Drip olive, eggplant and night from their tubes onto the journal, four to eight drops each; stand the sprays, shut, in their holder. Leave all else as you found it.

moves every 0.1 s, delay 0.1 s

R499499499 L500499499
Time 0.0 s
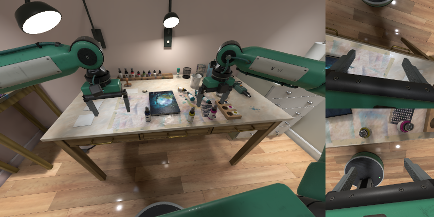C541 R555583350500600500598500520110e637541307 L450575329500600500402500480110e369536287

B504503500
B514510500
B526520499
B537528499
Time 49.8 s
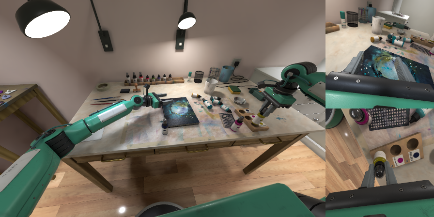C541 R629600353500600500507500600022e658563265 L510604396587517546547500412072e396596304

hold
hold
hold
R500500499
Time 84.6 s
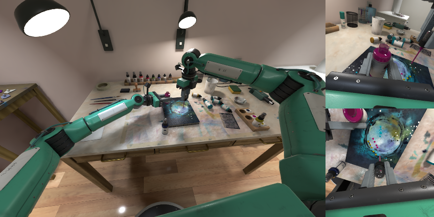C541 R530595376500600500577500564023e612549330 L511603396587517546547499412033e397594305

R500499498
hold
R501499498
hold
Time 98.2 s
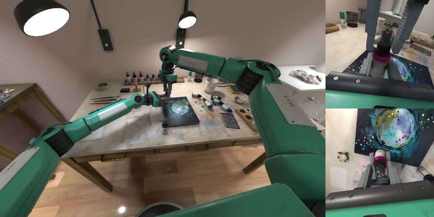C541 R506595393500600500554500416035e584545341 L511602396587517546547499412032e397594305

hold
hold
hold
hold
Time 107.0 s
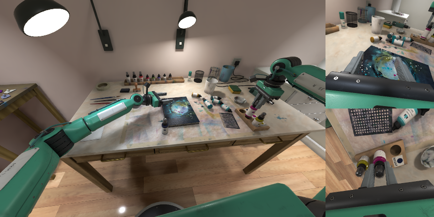C541 R629599366500600500504500600023e655558277 L510602396587518545546502411072e396594305

R504502498
R502503498
R501504498
R499504499
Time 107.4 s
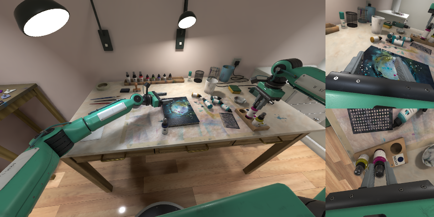C541 R630601366500600500504500600023e655558276 L510602396587518545546502411072e396594305

R499504499
R499504499
R499504499
R499504499
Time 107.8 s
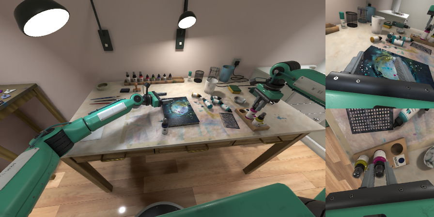C541 R630603366500600500504500600023e656558276 L510602396587518545546502411072e396594305

R499504499
R499504499
R499504499
R499504499
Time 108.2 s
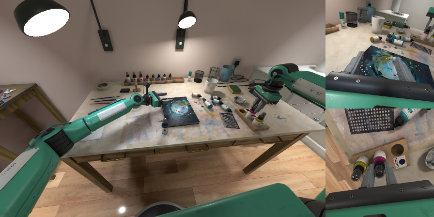C541 R630606366500600500504500600023e656559276 L510602396587518545546502411072e396594305

R500504499
R500503499
hold
hold
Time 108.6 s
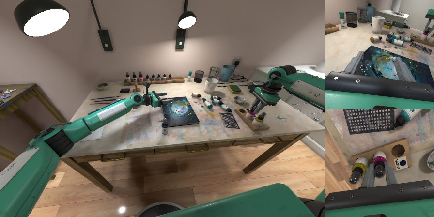C541 R630608366500600500504500600023e656559276 L510602396587518545546502411072e396594305

hold
hold
hold
R499500499500500500520
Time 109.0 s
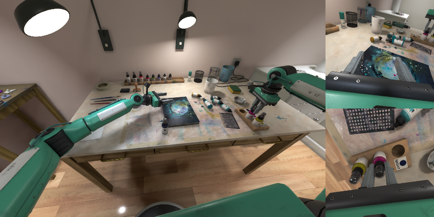C541 R630608366500600500504500600023e656559276 L510602396587518545546502411072e396594305

hold
hold
hold
hold
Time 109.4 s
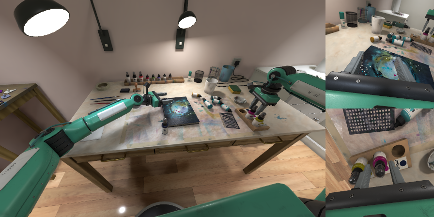C541 R630608366500600500504500600043e656559276 L510602396587518545546502411072e396594305

R499489498501499500500
R499477499
R499469499500498500500
R498469498500496500500
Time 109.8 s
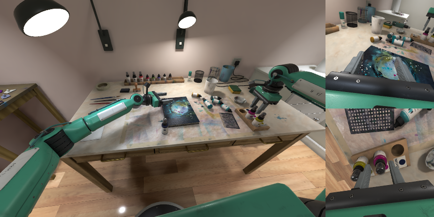C541 R630604366500600501503499600043e656559276 L510602396587518545546502411072e396594305

R494475497500496500500
R490482497500496500500
R483489496500496500500e497493505
R475495495500497500500
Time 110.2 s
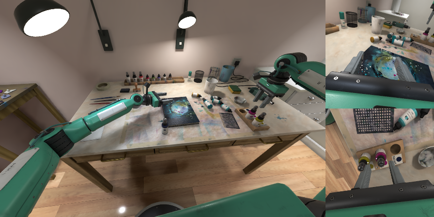C541 R628594366500600500498500600043e655557277 L510602396587518545546502411072e396594305

R464497493500497500500
R454500490500496500500
R447500490500496500500
R445500489500496500500
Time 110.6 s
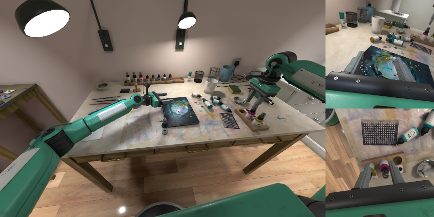C541 R612594363500600501492499600043e654555281 L510603396587518545546502411072e396595305

R444499489500496500500e491488519
R445500489500497500500
R445499489500497500500
R445500489500496500500
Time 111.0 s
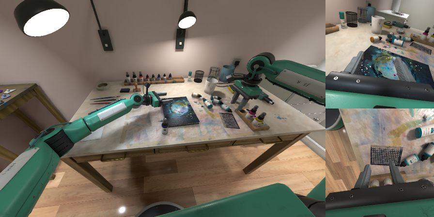C541 R592593359500600501488499599043e651551287 L510602396587518545546502411072e396594305

R445499489500496501500
R445499490500496501500e479483530
R445500489499496500500
R445500489500497500500
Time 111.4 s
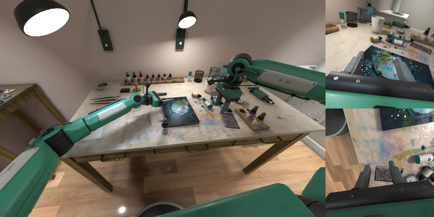C541 R569594355500600501482499598043e644546298 L510602396587518545546502411072e396594305

R445500489500497500500
R445500489500496501500
R445500489500496501500e463485533
R444500490500496501500
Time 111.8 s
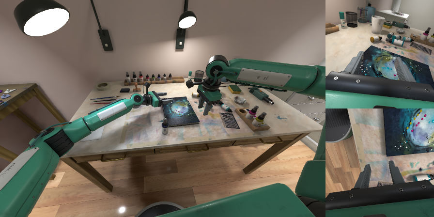C541 R546594350501600500477500597043e632540312 L510602396587518545546502411072e396594305

R444499490500496500500
R445500489500496500500
R446500490500497500500
R448500490500497500500e453490524
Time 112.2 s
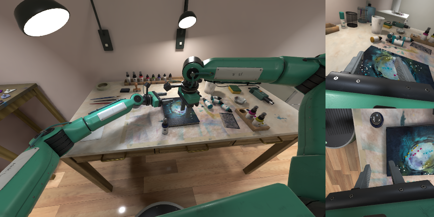C541 R521595345500600500471500596043e609533328 L510602396587518545546502411072e397594305

R455499491500497501500
R464499492
R479500495
R492500497
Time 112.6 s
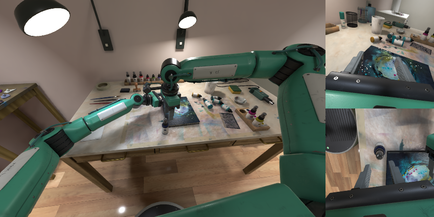C541 R505595343500600500468500595043e598531333 L510602396587518545546502411072e397594305

R499499499
hold
hold
hold
